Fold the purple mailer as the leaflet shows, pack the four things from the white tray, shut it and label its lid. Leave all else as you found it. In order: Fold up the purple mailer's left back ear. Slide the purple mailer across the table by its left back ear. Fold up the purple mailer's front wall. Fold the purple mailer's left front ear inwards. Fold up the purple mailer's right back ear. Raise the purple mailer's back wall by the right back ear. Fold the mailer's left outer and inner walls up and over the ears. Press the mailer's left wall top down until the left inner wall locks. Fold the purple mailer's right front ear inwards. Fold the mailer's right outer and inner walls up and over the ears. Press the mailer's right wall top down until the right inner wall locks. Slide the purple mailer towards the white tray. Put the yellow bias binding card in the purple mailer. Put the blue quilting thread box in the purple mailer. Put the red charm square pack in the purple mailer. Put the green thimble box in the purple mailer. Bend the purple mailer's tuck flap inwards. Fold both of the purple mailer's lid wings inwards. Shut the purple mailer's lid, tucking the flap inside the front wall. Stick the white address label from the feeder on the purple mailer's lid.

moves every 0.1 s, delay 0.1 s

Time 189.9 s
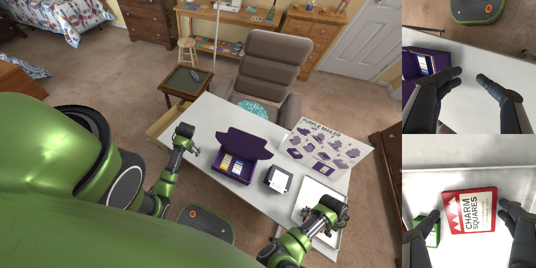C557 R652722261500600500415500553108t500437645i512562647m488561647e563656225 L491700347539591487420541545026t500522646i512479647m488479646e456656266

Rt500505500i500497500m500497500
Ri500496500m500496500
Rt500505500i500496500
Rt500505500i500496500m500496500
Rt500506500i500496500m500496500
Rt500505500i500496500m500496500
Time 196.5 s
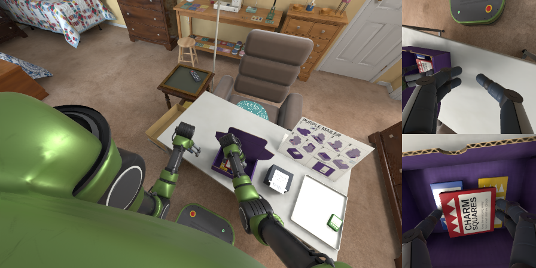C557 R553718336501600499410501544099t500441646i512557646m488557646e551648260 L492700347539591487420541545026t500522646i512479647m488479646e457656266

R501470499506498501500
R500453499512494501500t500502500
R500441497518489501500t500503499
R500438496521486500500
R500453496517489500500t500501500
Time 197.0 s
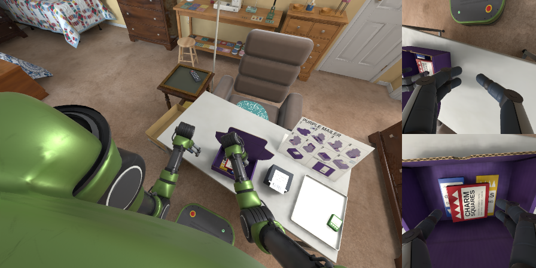C557 R553706336499600510408496539098t500441646i512557646m488557646e552651252 L491700347539591486420541545026t500522646i512479647m488479646e457656265

hold
R500489498
hold
R500498499501499500500
R500499499
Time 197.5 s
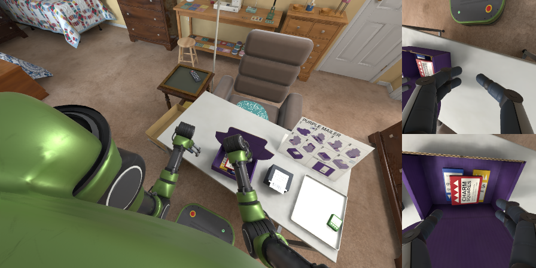C557 R553695336498597524405490529097t500442646i512557646m488557646e553653244 L492700347539591486420541545026t500522646i512479647m488479646e457656266

hold
hold
R513506484508512503500t500501500i500498500m500498500
R526511469516523506500t500505501i500495501m500495501
R536511455522532509500t500503500i500496500m500496500
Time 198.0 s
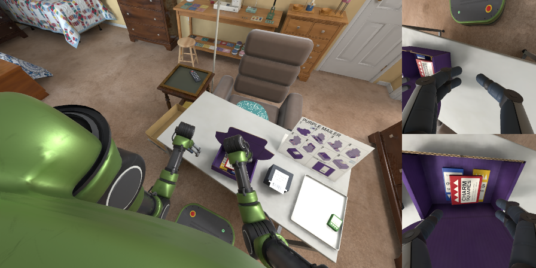C557 R554695335497596526405489531097t500442646i512556646m488556646e553654242 L492700347539591486420541545026t500522646i512479647m488479646e457656266

R540506449525536510500t500503500i500497500m500497500
R539499449525538510500t500508500i500493500m500493500
R538494452524539510500t500501500i500498500m500498500
R537490458523539510500i500501500m500501500
R537487464522540510500
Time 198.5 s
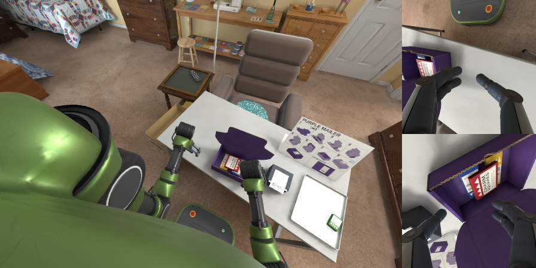C557 R569697318505583555432462563083t500450646i512549647m488549647e557656213 L491700347539591487420541545026t500522646i512479647m488479646e456656266

R538486473522540510500
R539486482522541510500
R540488489521541510500
R541489493520541510500
R543491494520541510500
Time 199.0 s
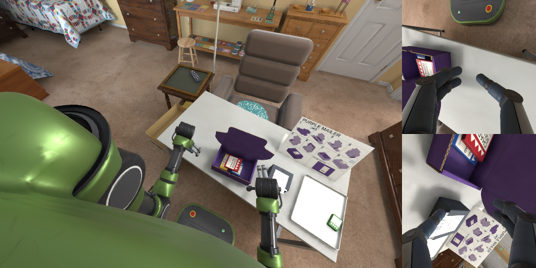C557 R585691308530566569480434572088t500447646i512552647m488552647e554653198 L492700347539591487420541545026t500522646i512479647m488479646e457656266

R544492493519541510500
R544494489519541510500
R544495486519542510500
R544497482518542510500
R543498480518542511500
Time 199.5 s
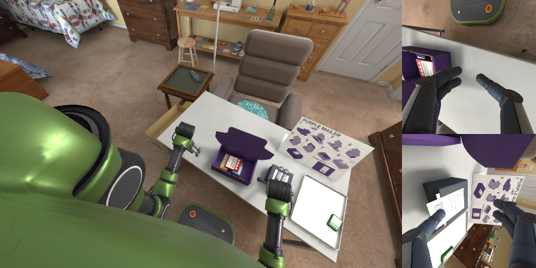C557 R603688305559555559527418550088t500447646i512552647m488552647e550654199 L492700347539591487420541545026t500522646i512479647m488479646e457656266

R542500477518542511500
R540501475517542511500
R539502473517542511500
R537503471517542511500
R534505470517542511500
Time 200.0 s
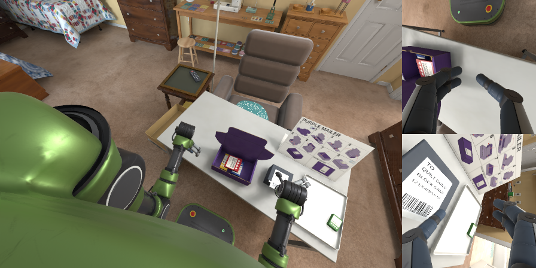C557 R621688296578555531557418503088t500447646i512552647m488552647e548654203 L492700347539591487420541545026t500522646i512479647m488479646e457656266

R531506469517541511500
R529507469518541512500
R527508469518541512500
R526509470518542512500
R525511472517541512500
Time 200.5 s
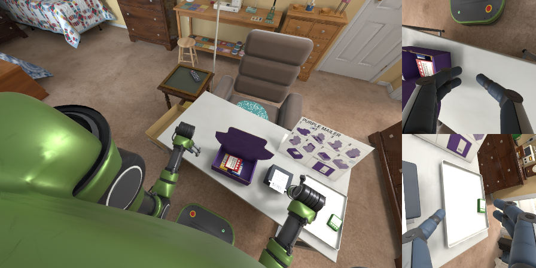C557 R633691284578563503557431456088t500447646i512552647m488552647e547655208 L491700347539591487420541545026t500522646i512479647m488479646e457656266

R526512474517541513500
R526513477518541513500
R528513479518541513500
R529513480518541513500
R532512482518541513500
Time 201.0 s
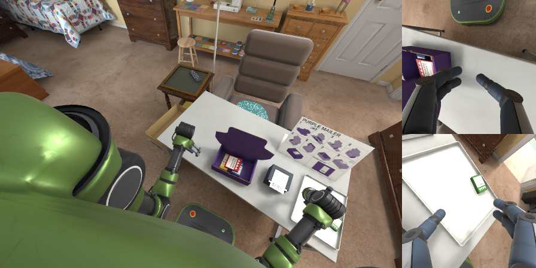C557 R644697272556580478525458413088t500447646i512552647m488552647e550656216 L491700347539591487420541545026t500522646i512479647m488479646e456656266

R534511483519540513500
R536510483519540513500
R539508483519540513500
R541505483520540513500
R544502482520540513500
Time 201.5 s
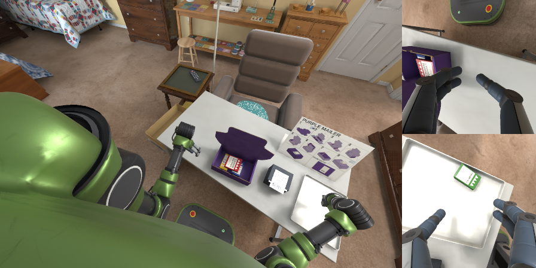C557 R656701266529593476482481403088t500447646i512552647m488552647e562656223 L491700347539591487420541545026t500522646i512479647m488479646e456656266

R547499479521539512500
R547496478520537511500
R534495483514527508500
R519496490508515504500
hold
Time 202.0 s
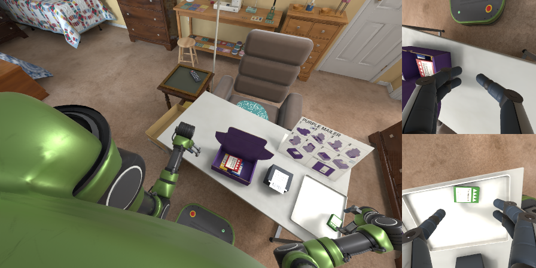C557 R674702259501600497433499426088t500447646i512552647m488552647e578654226 L491700347539591487420541545026t500522646i512479647m488479646e456656266

hold
hold
hold
R501516499500503500500
R502533498500506500500
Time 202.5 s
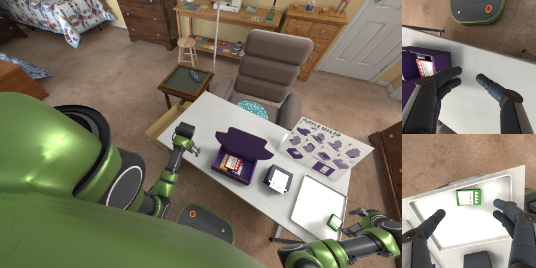C557 R676702258500600500429500429088t500447646i512552647m488552647e580653226 L491700347539591487420541545026t500522646i512479647m488479646e456656266

R502545498500506500500
R501546499
R500539499
R499530499
R499518499
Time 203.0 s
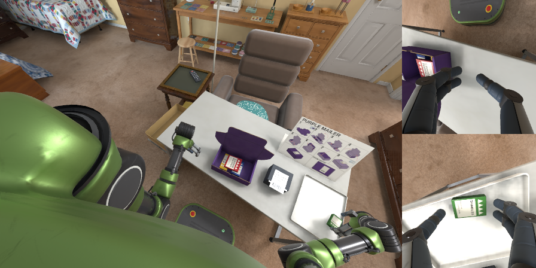C557 R677717258500600500425499433088t500447646i512552647m488552647e580653226 L491700347539591487420541545026t500522646i512479647m488479646e456656266

hold
hold
R499500500
hold
hold
Rt500504500i500495500m500495500
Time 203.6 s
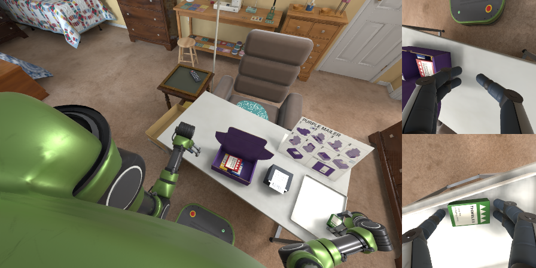C557 R677722258500600500425500434088t500447646i512552647m488552647e581653227 L491700347539591487420541545026t500522646i512479647m488479646e456656266

hold
Ri500495500m500495500
Rt500504499i500495500m500495500
Rt500504500i500495500m500495500
Rt500504500i500495500m500495500
Rt500505500i500495500m500495500
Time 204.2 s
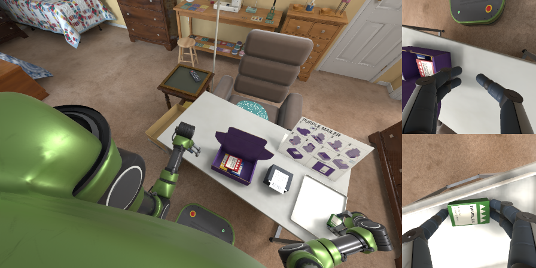C557 R677722258500600500425500434075t500453645i512545646m488545646e581653227 L491700347539591487420541545026t500522646i512479647m488479646e456656266

Rt500505500i500495500m500495500
Rt500505500i500495500m500495500
Rt500499500i500495500m500499500
Rt500505500i500497500m500497500
Rt500510499i500493500m500493500
Rt500516498i500490499m500489499
Rt500514498
R499496499t500514498i500488499m500488499
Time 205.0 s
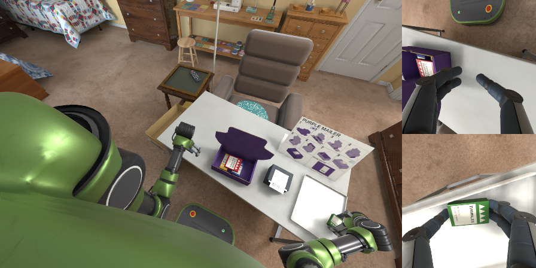C557 R677722258500600500425500434065t500459645i512541647m488541646e581653227 L491700347539591487420541545026t500522646i512479647m488479646e456656266

R499491499
R499480499
R499467500m500488499
R494460503497494497500
R486461508491483491500
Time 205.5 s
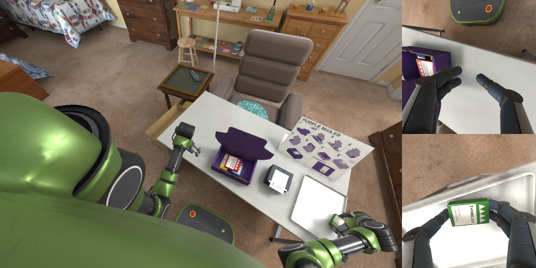C557 R677717257500600500425500434064t500459645i512540647m488541647e580653226 L491700347539591487420541545026t500522646i512479647m488479646e456656266

R477466512485474486500
R472470515482468483500
R470472516480465483500
R468475517480464484500
R467480517479463485500
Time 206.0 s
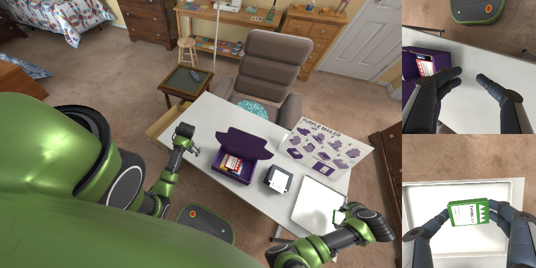C557 R670703262520597485451497413064t500459645i512540647m488541647e569656225 L491700347539591487420541545026t500522646i512479647m488479646e456656266

R466486516479463487500
R465490517478463488500
R464492517479463489500
R463494518479462490500
R463495518479462490500
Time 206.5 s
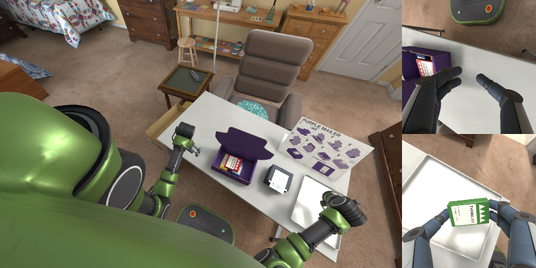C557 R658697268546585475492476403064t500459645i512540647m488541647e556656220 L491700347539591487420541545026t500522646i512479647m488479646e456656266

R464495519479462490500
R465494520480462490500
R468493522481461490500
R469493524481461490500
R470492526481461489500
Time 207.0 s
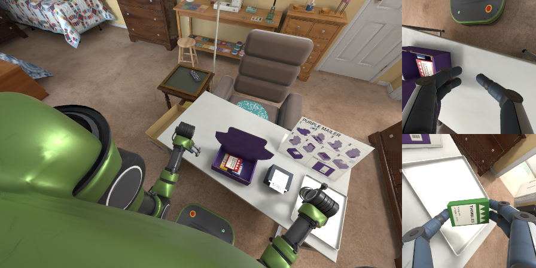C557 R643695277571569486538445426064t500459645i512540647m488541647e548656212 L491700347539591487420541545026t500522646i512479647m488479646e456656266

R471491527481461489500
R470490528482461489500
R469490528483460489500
R466492528483460489500
R464492527483460489500
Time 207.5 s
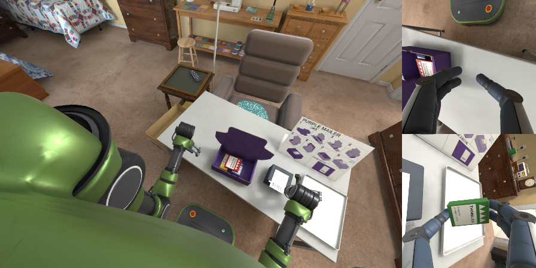C557 R632691289582556512557423470064t500459645i512540647m488541647e546655206 L491700347539591487420541545026t500522646i512479647m488479646e457656266

R462494526483461489500
R460495525482460489500
R459497523482460489500
R458498520482460490500
R456500517482461490500
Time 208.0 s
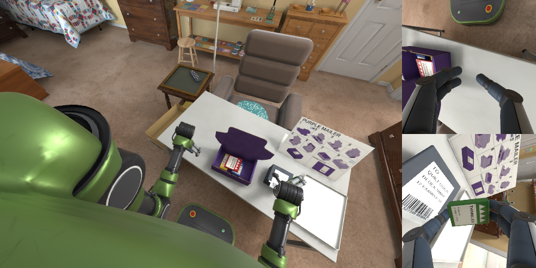C557 R616688300574550544546414521064t500459645i512540647m488541647e548654201 L492700347539591487420541545026t500522646i512479647m488479646e457656266

R455501514482461490500
R455502512482461490500
R455504509482460490500
R456506506481461490500
R456508502480461490500
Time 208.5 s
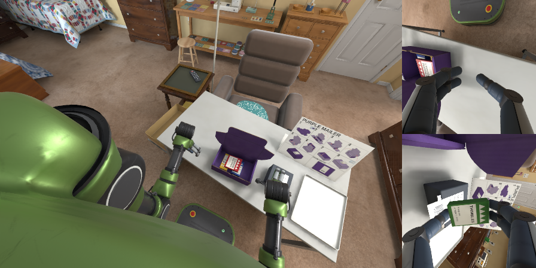C557 R598689307551555566511420559064t500459645i512540647m488541647e551653197 L492700347539591487420541545026t500522646i512479647m488479646e457656266

R458509501480461490500
R459511503479461490500
R461512509479462491500
R463514517478462491500
R463513526478462491500
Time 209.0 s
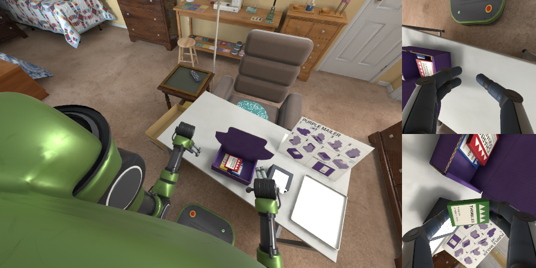C557 R580693309523570568464441572064t500459645i512540647m488541647e556654198 L492700347539591487420541545026t500522646i512479647m488479646e457656266

R463512535477462490500
R462508541477463490500
R462503546476464490500
R461496548475464491500
R459489548474464491500
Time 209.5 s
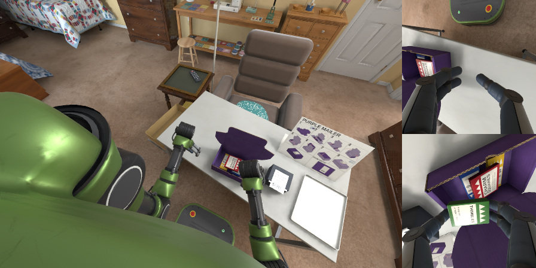C557 R567698320503586552426467559064t500459645i512540647m488541647e557656220 L491700347539591487420541545026t500522646i512479647m488479646e457656266

R465486540478470493500
R477489525486481495500
hold
hold
R500498499
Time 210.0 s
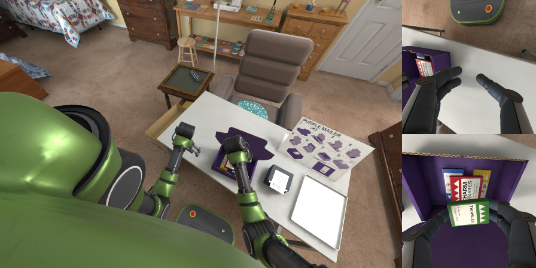C557 R553696335498597524405490530064t500459645i512540647m488541647e553653243 L492700347539591486420541545026t500522646i512479647m488479646e457656265

hold
R501502499499501500500
R500517501492504500500
R500532502485508500500
R500542502481510499500
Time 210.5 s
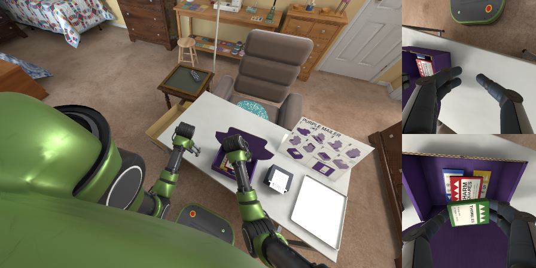C557 R553697336498598521405491531064t500459645i512540647m488541647e553653245 L491700347539591487420541545026t500522646i512479647m488479646e457656266

R500544501482509499500
R501537500487506499500
R501527498
R500515498
R500507498
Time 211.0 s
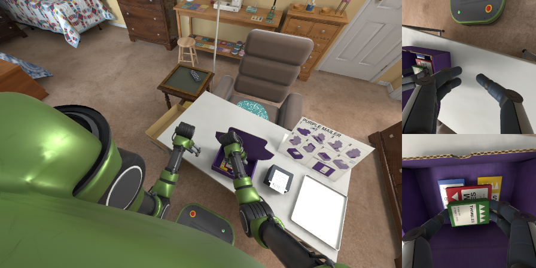C557 R553713336500600500409500541064t500459645i512540647m488541647e551648258 L492700347539591486420541545026t500522646i512479647m488479646e457656265

hold
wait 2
Rt500507500i500494500m500494500
Rt500499500i500500501m500500501
Rt500498500i500501500m500501500
Rt500497500i500503500m500502500
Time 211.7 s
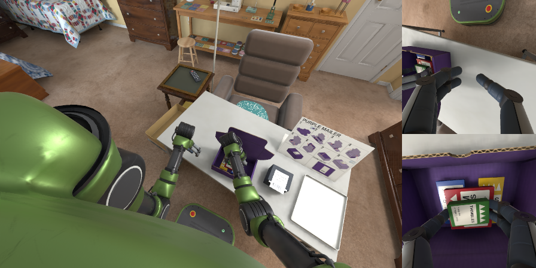C557 R553714336500600500409500542065t500459645i512541647m488541647e551648259 L492700347539591486420541545026t500522646i512479647m488479646e457656266

Rt500497500i500504500m500503500
Rt500495500i500505500m500505500
Rt500495500i500505499
Rt500495500
Rt500498501i500501500m500501500
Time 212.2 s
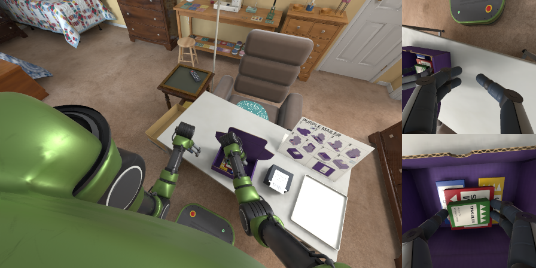C557 R553714336500600500409500542078t500452645i512547647m488547647e551648259 L491700347539591487420541545026t500522646i512479647m488479646e457656265

Rt500500501
R500496499t500501500
R500491499i500499500
R500481499503499500500
R501469498508496501500
R501459498514493501500
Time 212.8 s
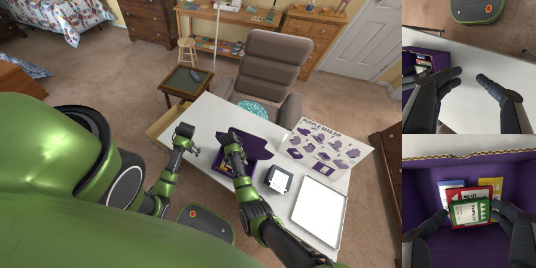C557 R553712336500600500409500541078t500452645i512547647m488547647e551648258 L491700347539591486420541545026t500522646i512479647m488479646e457656265

R500452497518489501500
R500458497517489500500
R500471497512492500500
hold
hold
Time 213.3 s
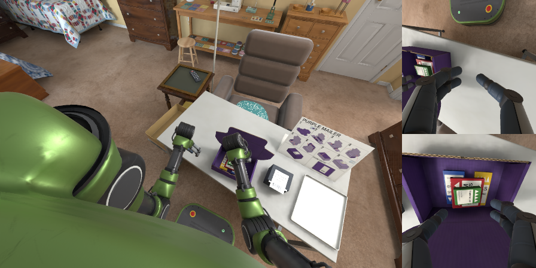C557 R553696336498598520405492530078t500452645i512547647m488547647e553653246 L491700347539591487420541545026t500522646i512479647m488479646e457656266

hold
hold
hold
R500496499e500497500 L500496499e500497500
R500491499e500491500 L500490499e500491501
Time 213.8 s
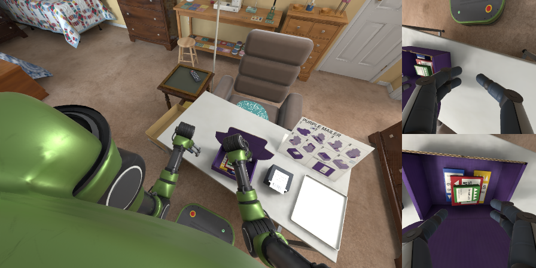C557 R553695336498598522404491528078t500452645i512547647m488547647e553653245 L492700347539591486420541545026t500522646i512479647m488479646e457656266

R500483499e500483500 L500482499e500483501
R500475499e500477501 L500475499e500477501
R500468499e500473501 L500468499e500474501
R500467499e500472501 L500467499e501472502
R500468499e500472501 L500468499e500472501
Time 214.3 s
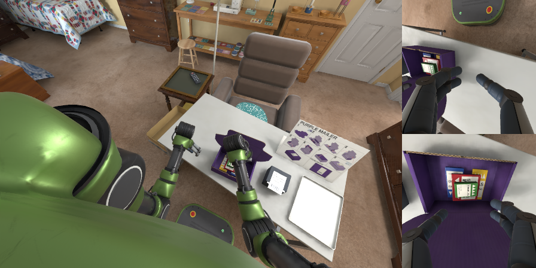C557 R553694336498598522404491528078t500452645i512547647m488547647e553654245 L491699347539591487420541545026t500522646i512479647m488479646e457658266

R501470499e500472501 L500471499e500472501
R501471499e500472501 L500472499e500472501
R500471499e500472501 L500472499e500472501
R500472499e500472500 L500471499e500472501
R500472499e500472500 L500471499e500472501
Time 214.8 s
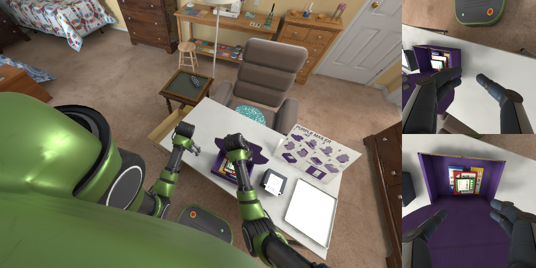C557 R553694336498598522404491528078t500452645i512547647m488547647e553654245 L491698347539591487420541545026t500522646i512479647m488479646e457658266

R500471499e500472500 L500471499e500472501
R500472499e500472500 L500472499e500472500
R500472499e500472500 L500472498e500472500
R500472499e500472500 L500472498e500472500
R500473499e500472500 L500473498e500472500
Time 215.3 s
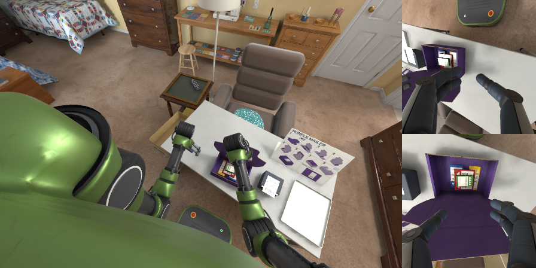C557 R553694336498598522404491528078t500452645i512547647m488547647e553654245 L491698347539591487420541545026t500522646i512479647m488479646e457658266

R500477499e500472499 L501477499e500472500
R500484499e500478499 L501484499e500478500
hold
L500496499
hold
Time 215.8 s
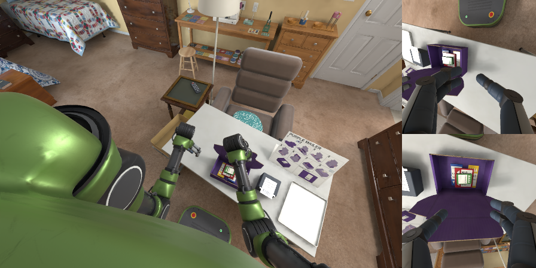C557 R553695336498598522404491528078t500452645i512547647m488547647e553653245 L492700347539591486420541545026t500522646i512479647m488479646e457656266

hold
R501494483509510505500t500507500i500493500m500494500 L519508495506498500500t500501500i500499500m500499500
R503489468518519510500t500512500i500488500m500489500 L539518491512497501500
R504483459524528515500t500512500i500488500m500489500 L554527486516497500500
R505479462525532517500t500512500i500488500m500488500 L558532483518497499500
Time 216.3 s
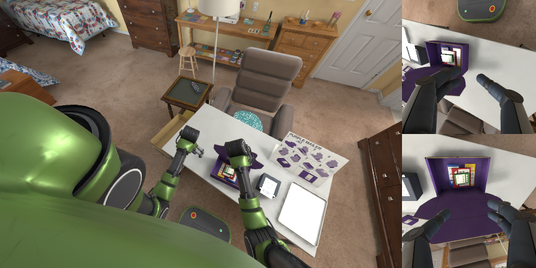C557 R553694330495594533409482538063t500460646i512539647m488540647e554655238 L499704345538592494419537546027t500523646i512478647m488478646e456656263

R506481476522535518500t500503500i500497500m500497500 L556538482518498497500
R506486492519538519500t500511498i500491499m500491499 L551544482517499495500
R507491506515539519500t500502500i500498500m500498500 L541552483515500494500
R509494514513540519500t500510498i500492499m500491498 L530558484512500494500
R512495518510541518500t500498501i500501500m500499500 L517564488509500495500
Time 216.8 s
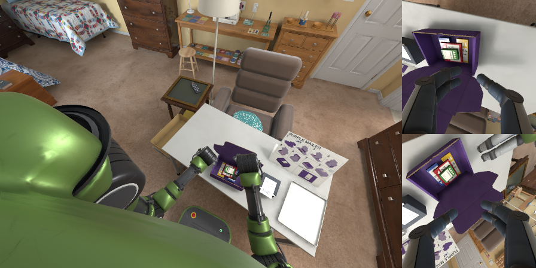C557 R556688326498579561445448566042t500471645i512529646m488531647e557656222 L519721341542590516419529552028t500523646i512478647m488478646e450656262

R514496521509542518500 L508566491
R517497527506542518500 L502559494
R518498533505543518500 L500549497
R521498543502543517500m500501500 L500538498
R521497547500541516500 L499531499
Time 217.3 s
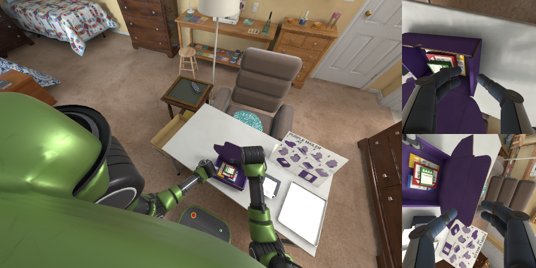C557 R562686337516574565503434575043t500469646i512530646m488529647e557656229 L522744338545587521420528553028t500523646i512478647m488478646e452656264

R516496536499530511500 L499520499
R509497520
hold
hold
hold
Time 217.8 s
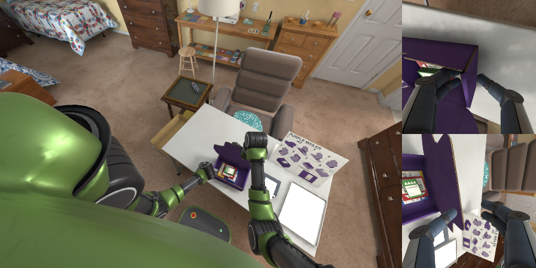C557 R567686348527578557535437569044t500469646i512530646m488530647e557653244 L522751337545587521420528553028t500523646i512478647m488478646e454656265

R500499499
R501505501499500500500 Lt500494500i500505500m500505500
R503515503497501500500 L501500499
R504525503496501500500 Lt500494500i500505500
R503530501 L500499497t500494500i500506500m500505500
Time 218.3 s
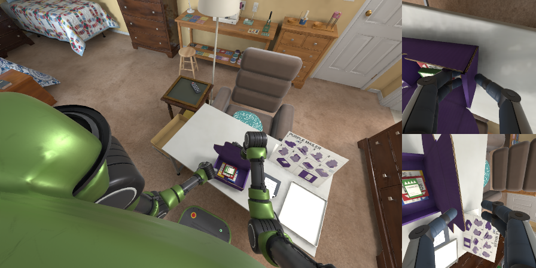C557 R568688349527578556535438570044t500469646i512530646m488530647e557653245 L522751338545587521420528553019t500518646i512482647m488482646e454656266

R501526499 L500499498t500494500i500505500m500505500
R500517498 Lt500494500i500506500
Lt500500499i500506500m500505500
Li500503499m500505500
Lt500501499i500500499m500505500
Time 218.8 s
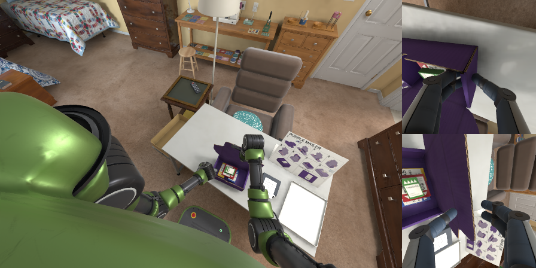C557 R568697349528580554535439571044t500469646i512530646m488530647e558653246 L522751337545587521420528553009t500514646i512488647m488488647e454656266

Lt500494498i500505498m500502499
Rt500504500i500496500m500496500 Lt500484494i500511496m500508496
Rt500505500m500495500 L499502499t500477489i500518493m500514493
Rt500505500i500496500m500495500 L500503499t500476487i500519491m500517491
Rt500505500i500496500m500495500 L500503499t500478488
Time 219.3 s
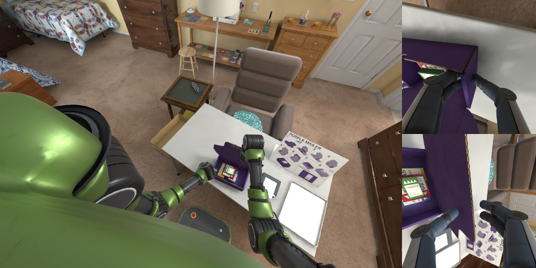C557 R568697349527580554535439571037t500473646i512527646m488526647e558653245 L522751337545587521420528553004t500511644i512489646m488489646e454656266

Rt500505500i500496500m500495500 Lt500479489i500519491
Rt500505500i500496500m500495500 L500502499500501500500m500517492
Rt500505500i500496500m500495500
Rt500505500i500496500m500495500
Rt500505500i500496500m500495500
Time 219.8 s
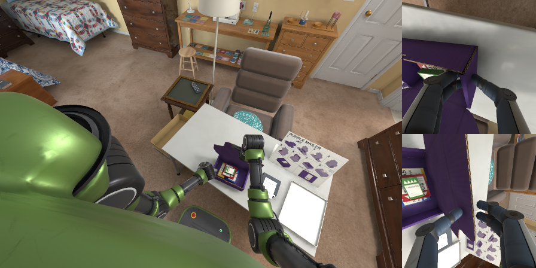C557 R568697349527580554535439571024t500480646i512522646m488520647e558653246 L522752338545587521421528554004t500510644i512489646m488489646e455656266

Rt500505500i500496500m500495500
R499501497504500498500t500505500i500496500m500495500
R498503494510500495500t500505500i500496500m500495500
R497506494515500493500t500505500i500496500m500495500
R498508496517499492500t500505500i500496500m500495500
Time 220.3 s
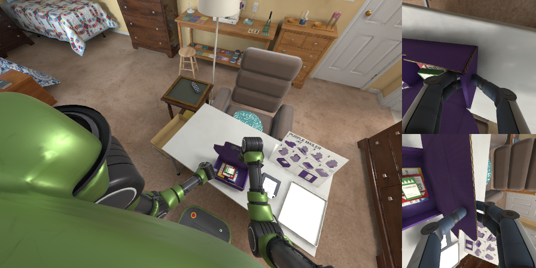C557 R568697348530576558534434568010t500487646i512516646m488513647e557654243 L522752337545587521421528554004t500510644i512489646m488489646e455656266

R500511499517500491500t500501500i500496501m500499500
R501514501517500491500t500499500i500496500m500499499
R500519499518500491500t500505498i500495498m500491497
R499522496520500490500t500515493i500488494m500483493
R496527490521500489500t500522488i500481491m500476489
